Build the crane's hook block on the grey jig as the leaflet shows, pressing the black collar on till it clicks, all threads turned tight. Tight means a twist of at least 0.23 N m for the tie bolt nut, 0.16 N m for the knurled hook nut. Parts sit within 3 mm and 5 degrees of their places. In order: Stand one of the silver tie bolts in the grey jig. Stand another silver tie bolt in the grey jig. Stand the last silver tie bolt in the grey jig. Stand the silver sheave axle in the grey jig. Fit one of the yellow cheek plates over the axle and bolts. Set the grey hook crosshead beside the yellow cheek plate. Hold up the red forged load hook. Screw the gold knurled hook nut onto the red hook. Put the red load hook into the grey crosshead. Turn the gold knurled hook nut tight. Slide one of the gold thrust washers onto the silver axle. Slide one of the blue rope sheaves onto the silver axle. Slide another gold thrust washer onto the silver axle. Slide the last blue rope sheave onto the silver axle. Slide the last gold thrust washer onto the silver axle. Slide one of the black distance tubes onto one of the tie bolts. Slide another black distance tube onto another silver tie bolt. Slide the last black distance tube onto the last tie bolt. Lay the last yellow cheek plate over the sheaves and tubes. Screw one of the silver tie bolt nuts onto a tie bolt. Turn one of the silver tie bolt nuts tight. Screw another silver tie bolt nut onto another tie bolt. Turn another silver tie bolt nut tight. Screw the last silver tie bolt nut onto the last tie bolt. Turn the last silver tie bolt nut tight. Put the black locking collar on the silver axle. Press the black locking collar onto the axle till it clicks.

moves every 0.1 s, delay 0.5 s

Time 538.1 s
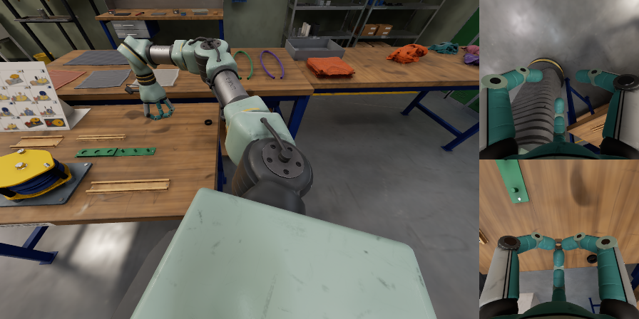C550 R415608392500600500556500583012t500485632i512506632m488506632e481546367 L375579158500600500402500520057t500536638i532482638m468482638e424532108 E427550

B539514501
B532512500
B524509500
B516506500
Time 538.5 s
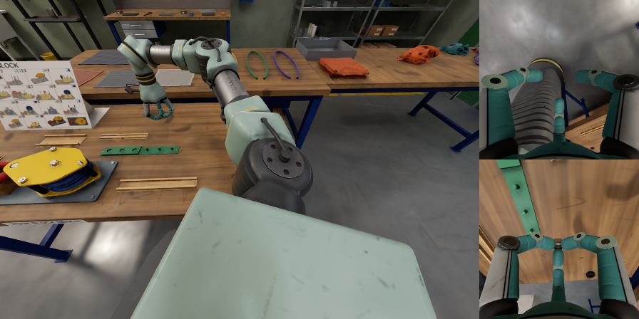C550 R415608393500600500556500583011t500485632i512506632m488505632e482546368 L376579158500600500402500520057t500536638i532482638m468482638e425532108 E427550

B508503500
hold
hold
hold
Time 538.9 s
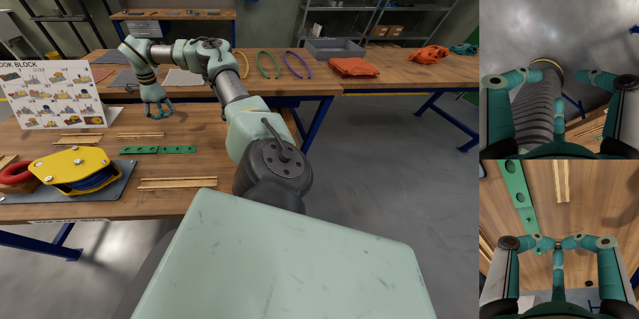C550 R416608392500600500556500583011t500485632i512506632m488505632e483545368 L376579158500600500402500520057t500536638i532482638m468482638e425532108 E427550

hold
hold
hold
hold
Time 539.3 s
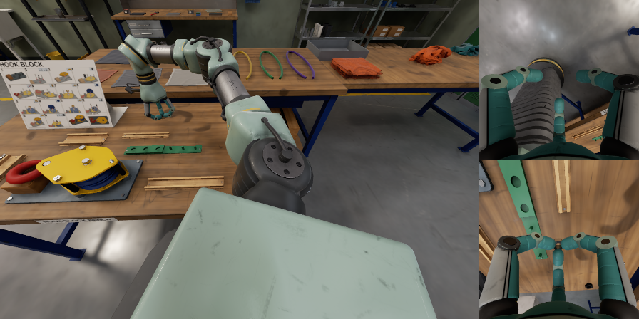C550 R416607392500600500556500583011t500485632i512506632m488505632e483545368 L376579158500600500402500520057t500536638i532482638m468482638e425532108 E427550

Ri495497497m505497496
hold
hold
hold
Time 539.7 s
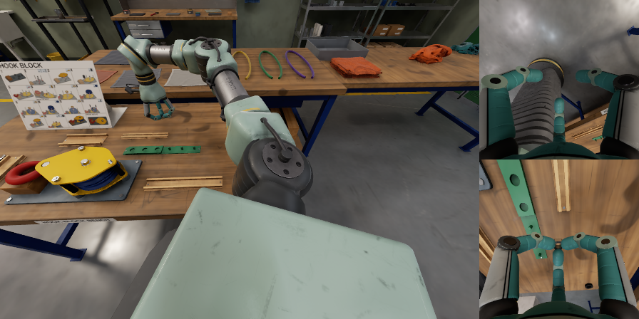C550 R415608392500600500556500583011t500485632i512506632m488505632e481546368 L375579158500600500402500520057t500536638i532482638m468482638e424532108 E427550

R495498488500492500500
R488497476500484500500
R478495460500473500500
R471493450500465500500
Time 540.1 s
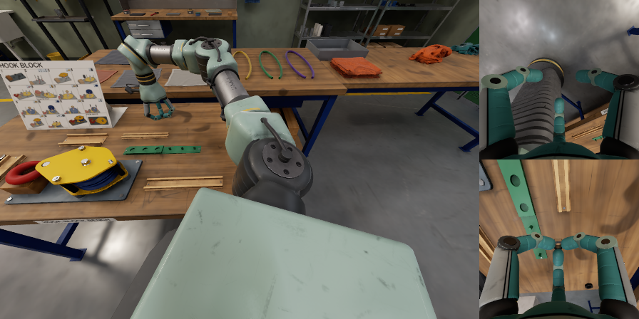C550 R415607392500600500556500583012t500485632i512506632m488505632e482546368 L376579158500600500402500520057t500536638i532482638m468482638e424532108 E427550

R466492443500460500500
R464492440500457500500
R465492438500456500500
R467493437500456500500
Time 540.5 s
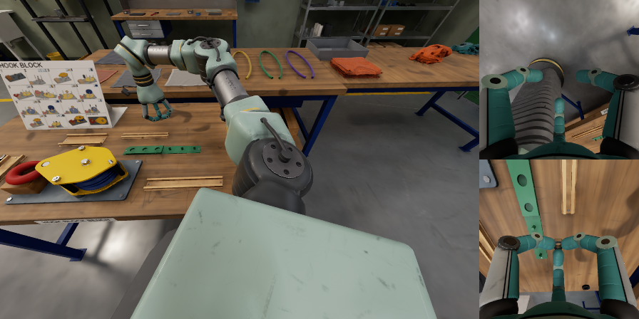C550 R413607389500600500548500588012t500485632i512506632m488505632e481545367 L376579158500600500402500520057t500536638i532482638m468482638e424532108 E427550

R471493435500456500500
R475494434499456500500
R480497433499457501500
R484500436499459501500
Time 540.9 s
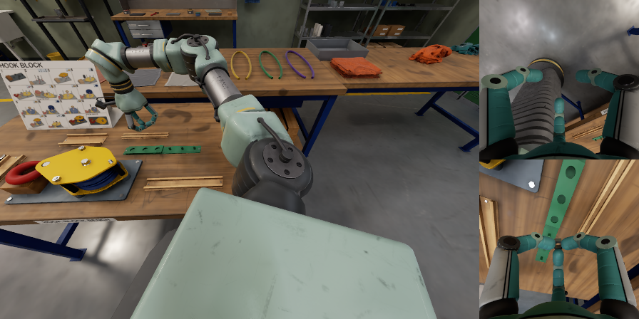C550 R403605372500600500507500600012t500485632i512506632m488505632e474543365 L376579158500600500402500520057t500536638i532482638m468482638e424532108 E427550

R488504445500465501500
R491506457500473500500
R495505474500483500500
R498503487
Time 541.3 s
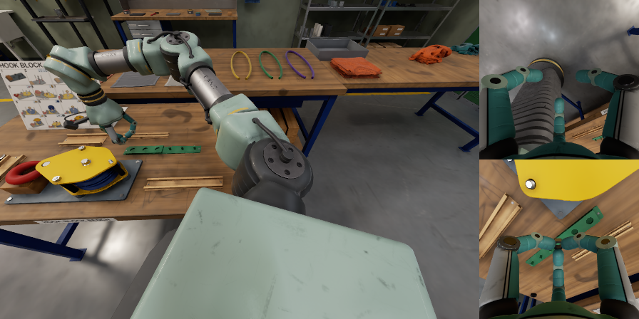C550 R393604351501600500460500592011t500485632i512506632m488505632e464540359 L376579158500600500402500520057t500536638i532482638m468482638e424532108 E427550

hold
hold
hold
hold
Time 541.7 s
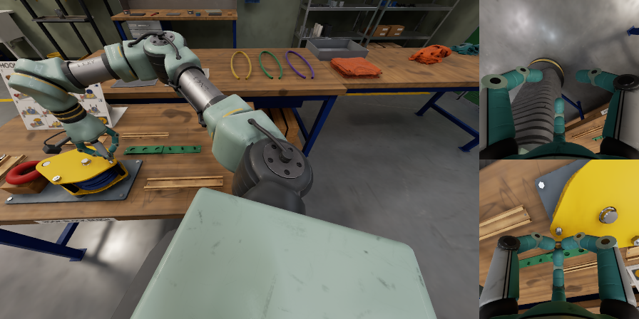C550 R389605335500600500429500571011t500485632i512506632m488505632e457539355 L376579158500600500402500520057t500536638i532482638m468482638e424532108 E427550

hold
hold
R501499502
hold
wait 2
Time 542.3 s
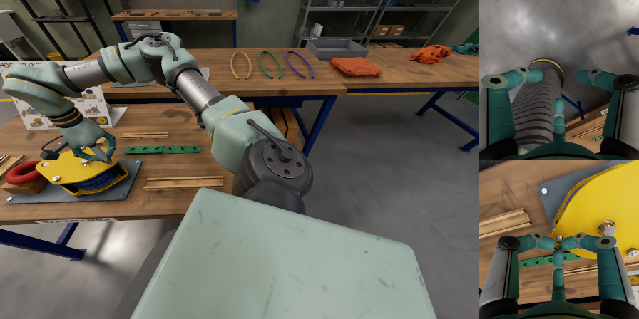C550 R388606332500600500426500567011t500485632i512506632m488505632e456540353 L376579158500600500402500520057t500536638i532482638m468482638e424532108 E427550

hold
R502499501
R502500503
R502502503
R502505503
R501509502
R501511501
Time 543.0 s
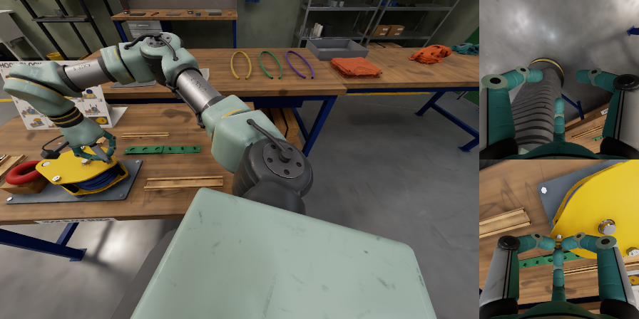C550 R388606333500600500426500568011t500485632i512506632m488505632e456540353 L376579158500600500402500520057t500536638i532482638m468482638e424532108 E427550

R501509501
Rt500505497i496497499m507497496
hold
hold
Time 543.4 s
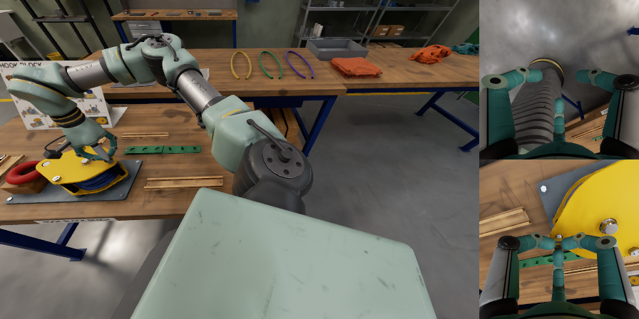C550 R389607334500600500426500568011t500485632i512506632m488505632e456540354 L376579158500600500402500520057t500536638i532482638m468482638e424532108 E427550

hold
R503504502500523499500t500506497i494496497m507497496
R504504502500546499500t500506496
R504503501500566499500i494495496
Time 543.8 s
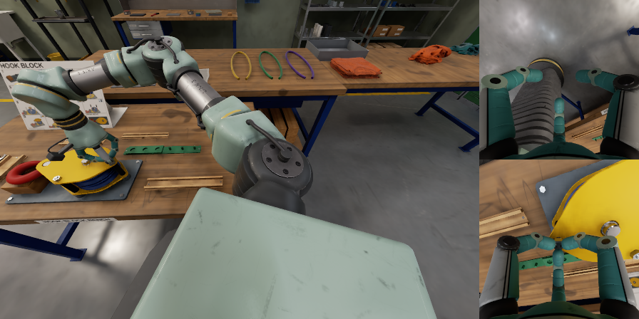C550 R388609334500600500426500567012t500485631i512506632m488505632e456541354 L375579158500600501402500519057t500536638i532482638m468482638e424532109 E427550

R505503501500574500500
R504503500500577500500
R504503499500578500500
R504503499500578500500
R504503498500578500500
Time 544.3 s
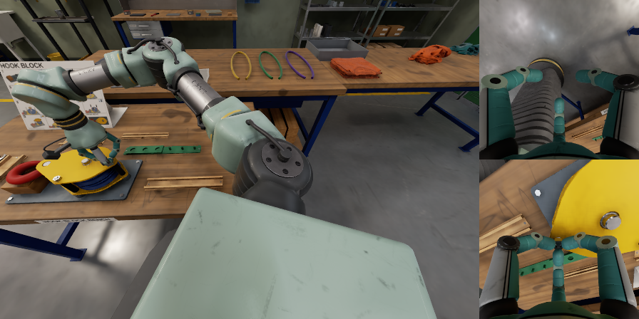C550 R388609334500600500446500584012t500485631i512506632m489505632e456542354 L375579158500600501402500520057t500536638i532482638m468482638e424532109 E427550

R503503498499578500500
R503503498499578500500
R502503498499578499500
R502503497499578499500
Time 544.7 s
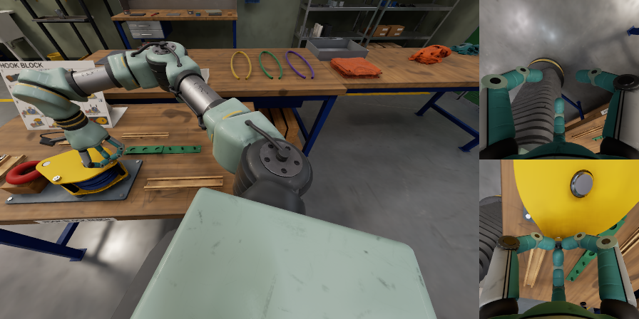C550 R389609334500600500524500597012t500485631i512506632m489505632e456544355 L376579158500600501402500520057t500536638i532482638m468482638e424532108 E427550

R501503497500578499500e496518498
R500503498500578499500
R500503498500577499500
R499503499500578500500
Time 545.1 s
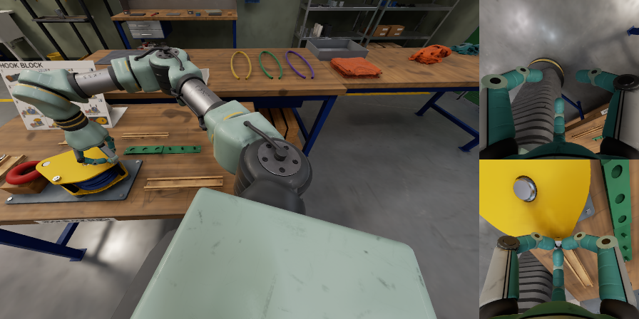C550 R389609333499600500588501548012t500484631i512506632m489505632e457547355 L376579158500600500402500520057t500536638i532482638m468482638e424532108 E427550

R499503499500578500500
R499503500500578500500
R499503500499578500500
R499503501499577500500
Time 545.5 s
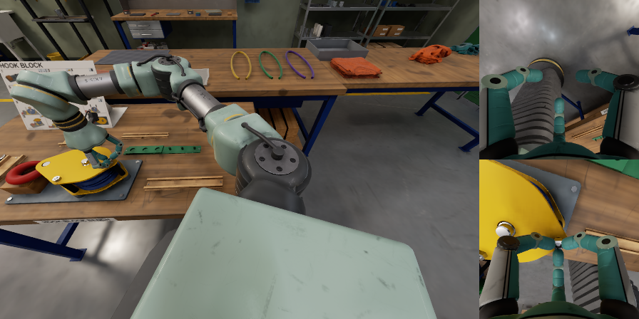C550 R389609332500600500594500467012t500484631i512506632m489505632e456551355 L376579158500600500402500520057t500536638i532482638m468482638e424532108 E427550

R499503501500577500500
R499503502500578500500
R500503502500578499500
R500503503500578500500
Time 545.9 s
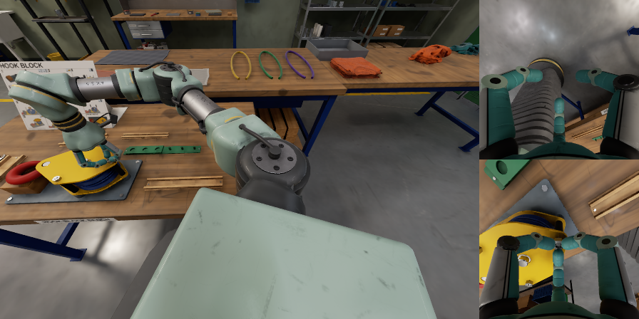C550 R388609332500600500539500408012t500484631i512506632m489505632e455555355 L375579158500600501402500520057t500536638i532482638m468482638e424532108 E427550

R501503503500578500500
R501503503500574500500t500505497i495496498m506499497
R501503502500555500500t500502499i498499499m502499499e499508498
R501503502t500499500i501500500m499500500
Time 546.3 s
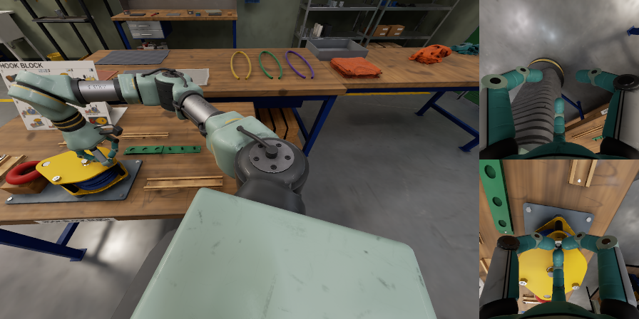C550 R387609333500600500459500409012t500484631i512506632m489505632e454559354 L375579158500600501402500520057t500536638i532482638m468482638e424532109 E427550

R501503502500514500500t500498500i502501500m498501500
Rt500496500i503502500m496502500
Rt500495500i504503500m496503500
Rt500496500i503502500
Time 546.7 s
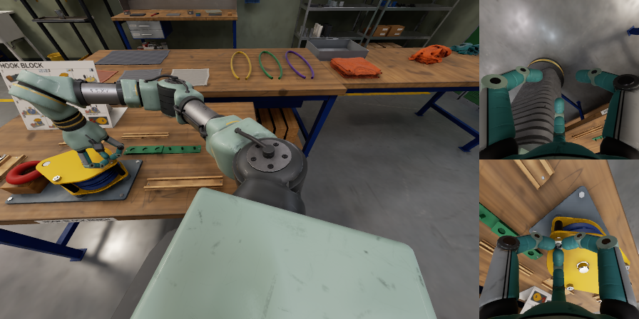C550 R388609333500600500406500467012t500484631i512506632m489505632e454564354 L375579158500600501402500520057t500536638i532482638m468482638e424532109 E427550

Rt500499500
R502499499500496500500t500501501i501501501m497502501
R501499499500477500500t500501501i501502501
R501499499500455500500t500500501m498502501
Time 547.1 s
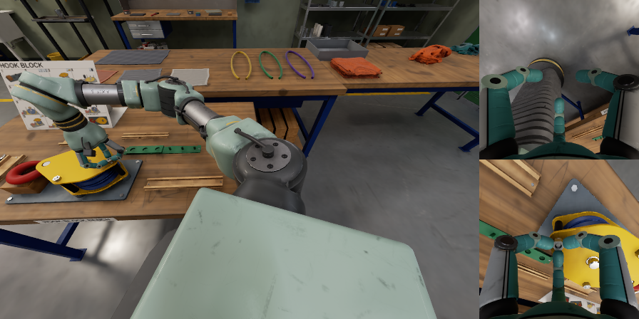C550 R388610334500600500401500486017t500481631i515507631m486506631e454564354 L376579158500600500402500520057t500536638i532482638m468482638e424532108 E427550

R500498498500437500500
R501498498500429500500
R502499498500426500500
R502499498500425500500
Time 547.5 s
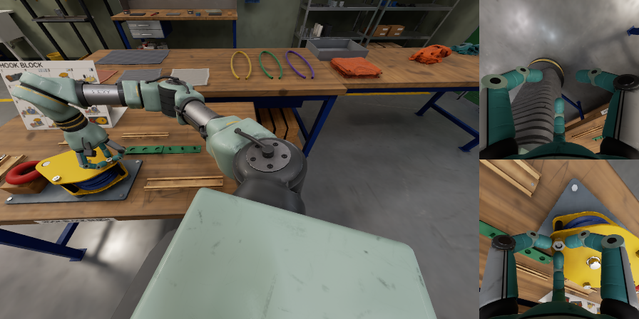C550 R388610334500600500401500484023t500479632i517509632m483508632e454564354 L376579158500600500402500520057t500536638i532482638m468482638e424532108 E427550

R503499498500425500500
R503498498500425500500
R503498498500425500500
R503498499500425500500
